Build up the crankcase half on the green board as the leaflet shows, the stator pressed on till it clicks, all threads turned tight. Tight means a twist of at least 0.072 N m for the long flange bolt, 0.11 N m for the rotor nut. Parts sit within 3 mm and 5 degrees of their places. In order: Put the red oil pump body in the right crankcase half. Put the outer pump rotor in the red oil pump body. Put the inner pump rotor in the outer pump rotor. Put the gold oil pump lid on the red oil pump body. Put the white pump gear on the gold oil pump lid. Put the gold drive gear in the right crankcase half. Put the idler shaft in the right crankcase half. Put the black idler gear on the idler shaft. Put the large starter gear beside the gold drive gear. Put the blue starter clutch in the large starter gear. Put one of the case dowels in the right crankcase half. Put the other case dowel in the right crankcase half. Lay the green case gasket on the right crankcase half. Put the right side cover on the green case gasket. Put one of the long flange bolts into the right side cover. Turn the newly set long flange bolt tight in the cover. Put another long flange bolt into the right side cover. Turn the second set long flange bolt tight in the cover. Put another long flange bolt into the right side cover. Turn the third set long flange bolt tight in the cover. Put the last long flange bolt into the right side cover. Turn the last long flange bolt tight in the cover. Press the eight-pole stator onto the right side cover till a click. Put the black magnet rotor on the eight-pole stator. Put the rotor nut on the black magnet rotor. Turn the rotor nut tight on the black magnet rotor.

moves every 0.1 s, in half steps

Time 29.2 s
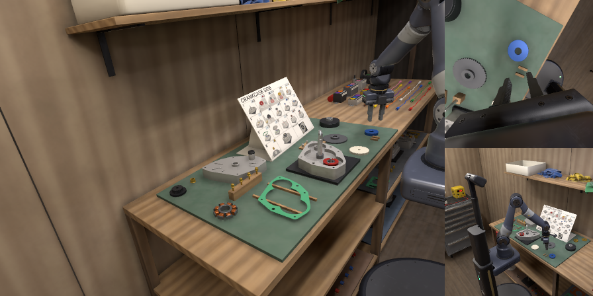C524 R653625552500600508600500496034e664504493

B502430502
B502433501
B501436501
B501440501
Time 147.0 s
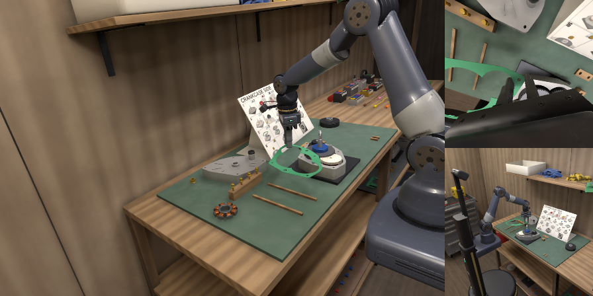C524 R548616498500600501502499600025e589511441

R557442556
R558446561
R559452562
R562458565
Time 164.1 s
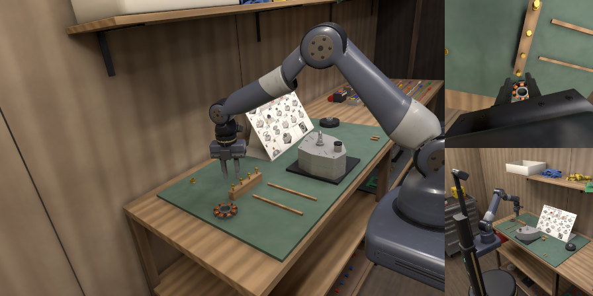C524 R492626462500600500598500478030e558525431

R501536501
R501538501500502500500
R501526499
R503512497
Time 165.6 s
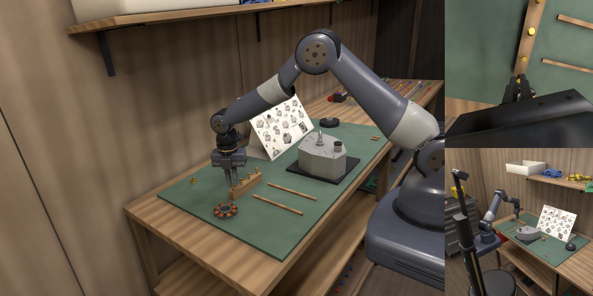C524 R492634462500600500597500477009e555528432

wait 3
R503476500
R503452500
R504436499500498500500
R508432500500492500500
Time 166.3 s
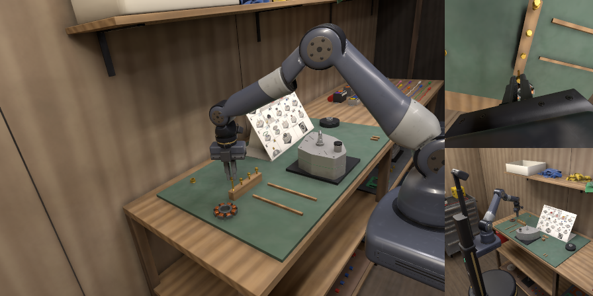C524 R492625462500600500598500478009e558525430

R521436502500476500500
R539446505500460500500
R554460505500444500500
R561476507500434500500
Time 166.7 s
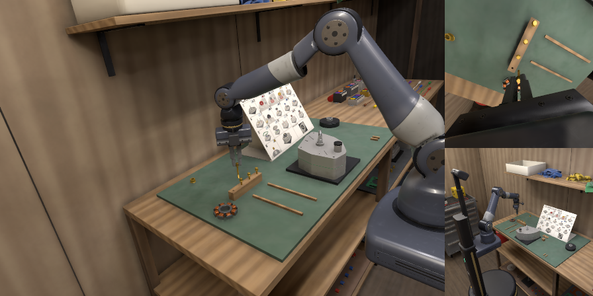C524 R499614463499600500600501507009e566517428

R565486509500430500500
R566490507500430500500
R566492507499430499500
R563492507499430499500
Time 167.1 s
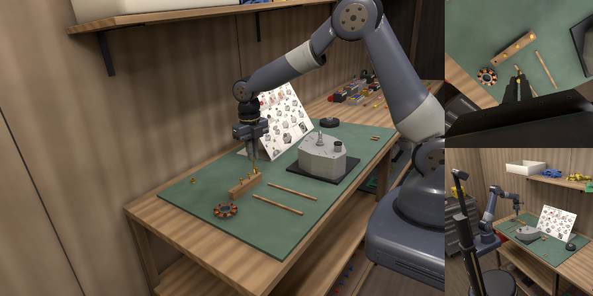C524 R513612465499600500583501556009e576511427

R563492507500430500500
R563490507501430499500
R563490507501430499500
R563492507500430500500
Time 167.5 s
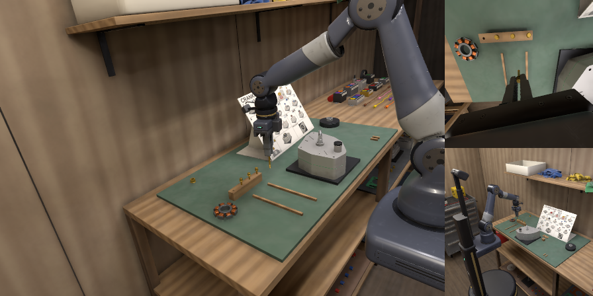C524 R527610466499600500543500590009e585506425

R565492509500430500500
R563490507500430500500
R563490507500430500500
R563492507501428499500
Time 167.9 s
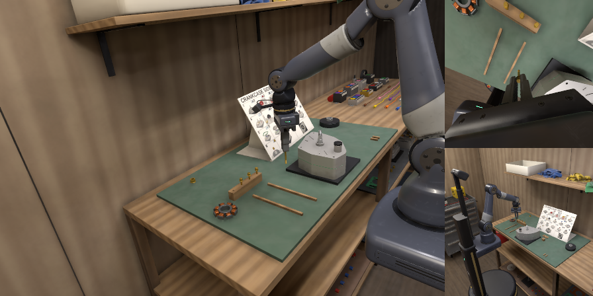C524 R540608468499600500490500600009e594503422

R563492507500430497500
R563490507499430499500
R563492507500430500500
R563492507501430499500
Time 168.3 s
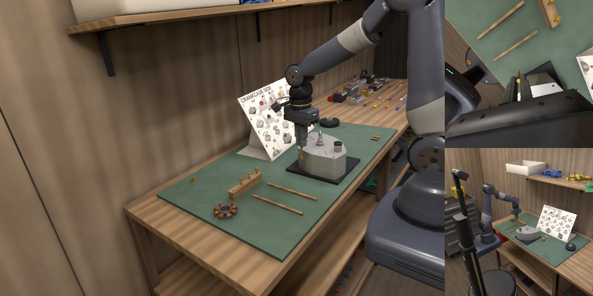C524 R554607469499600500441500581009e601500419

R563492507501428499500
R562492508500430500500
R562492508500430500500
R563492507500430500500
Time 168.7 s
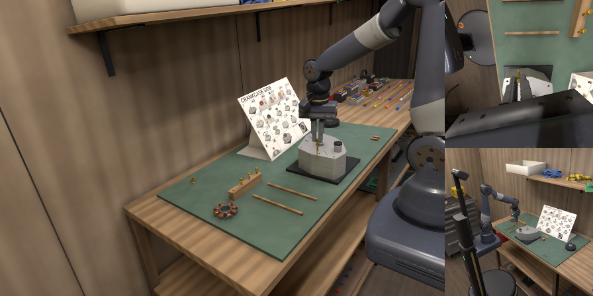C524 R566605471499600500411499545009e608499415

R562492506501430499500
R559496508501432499500
R544508506499450499500
R527520503499470499500
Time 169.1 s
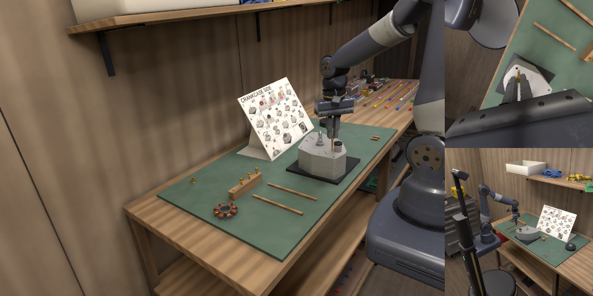C524 R580605473499600500400499494009e612498412

R511516501
hold
R500500500
hold
R500500500500498500500
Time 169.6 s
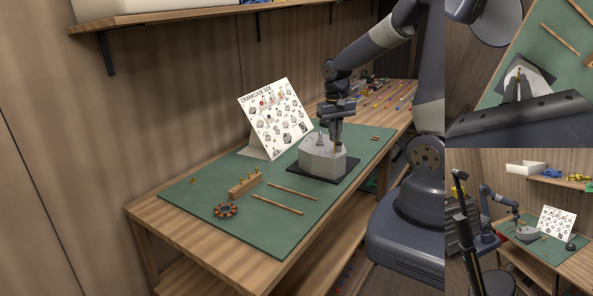C524 R581607473500600500401500488009e611498413

hold
R500504500
R499510501
R499512501
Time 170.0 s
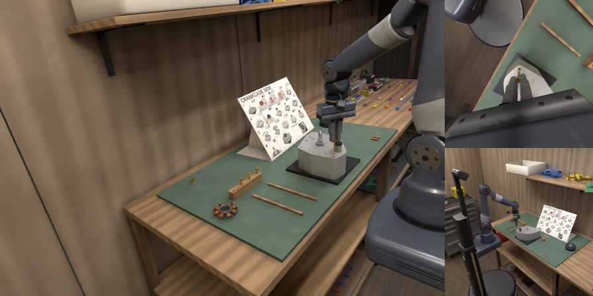C524 R581608473500600500401500487009e611498414

hold
hold
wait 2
R500500500
R497502500
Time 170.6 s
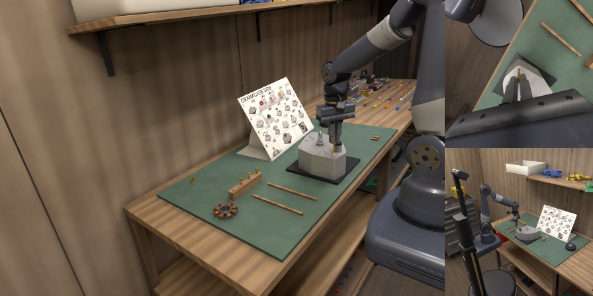C524 R581609473500600500401500487009e610499414

hold
hold
hold
R503506500
R503512500
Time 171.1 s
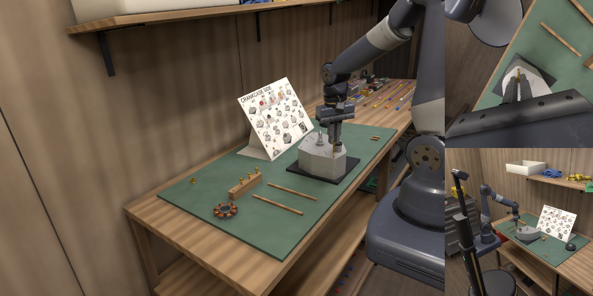C524 R580610473500600500401500487009e610499415

R501510499
hold
hold
hold
R500518500
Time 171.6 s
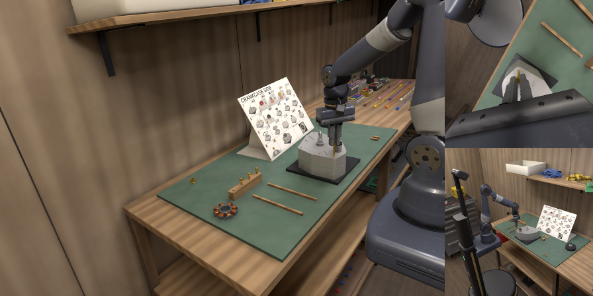C524 R580611473500600500401500487009e610499415

R500534500
R501536501
R501528501
R501518499
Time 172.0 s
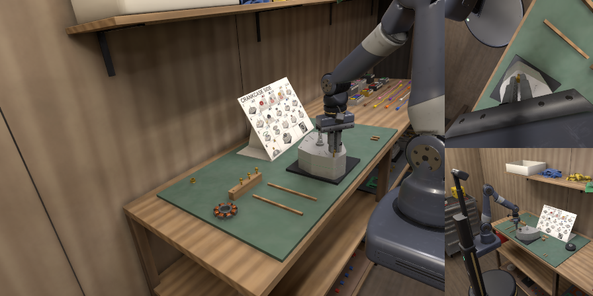C524 R581618473500600500401500487009e607500421

R501510499
R500506500
R500506500
R500506500
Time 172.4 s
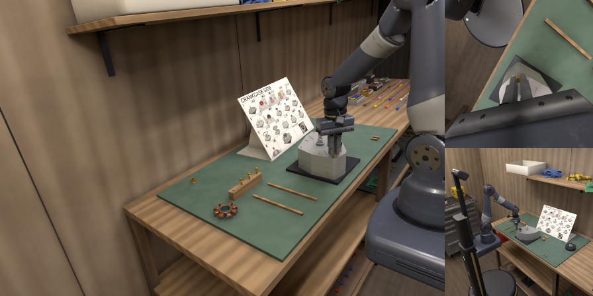C524 R580620473500600500401500488009e607500422

R500506500500504500500
R499504501501518501500
R500502500501536501500
R500502500500568500500
